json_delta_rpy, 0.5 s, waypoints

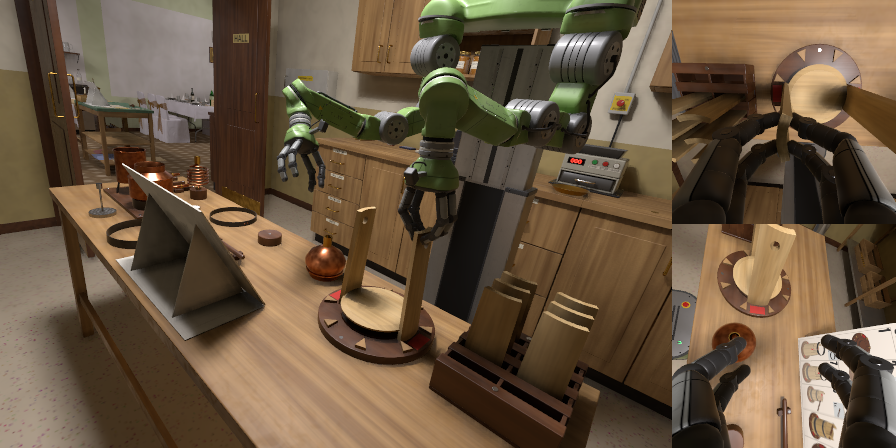R 542 -250 272, 32 53 -78, 93 0 38, 83, tips 18 -50 147, 18 50 147, -18 50 147, -18 -50 147. L 548 112 251, -1 7 -100, -1 -100 -7, 4, tips 18 10 145, 18 -10 145, -18 -10 146, -18 10 146. Base. Camera 1134 391 484, -71 -61 -35, -68 72 11

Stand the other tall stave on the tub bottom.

{"right": {"position": {"x": 0.0, "y": 1.0, "z": 0.3}, "thumb": {"thumb_x": 0.0, "thumb_y": -1.5, "thumb_z": 0.7}, "index": {"index_x": 0.0, "index_y": 0.4, "index_z": 0.0}, "middle": {"middle_x": 0.0, "middle_y": -0.2, "middle_z": -0.1}, "ring": {"ring_x": 0.0, "ring_y": -0.4, "ring_z": 0.0}}, "left": {"position": {"x": -0.5, "y": -3.1, "z": -1.6}, "rotation": {"roll": -0.8, "pitch": -0.3, "yaw": 0.0}, "grip": 0.00, "thumb": {"thumb_x": 0.0, "thumb_y": -17.0, "thumb_z": -9.0}, "index": {"index_x": 0.0, "index_y": 26.0, "index_z": -14.0}, "middle": {"middle_x": 0.0, "middle_y": 27.0, "middle_z": -15.0}, "ring": {"ring_x": 0.0, "ring_y": -26.0, "ring_z": -14.0}}, "base": {"forward": 0.6, "left": 0.7, "turn_left": 0.0}}
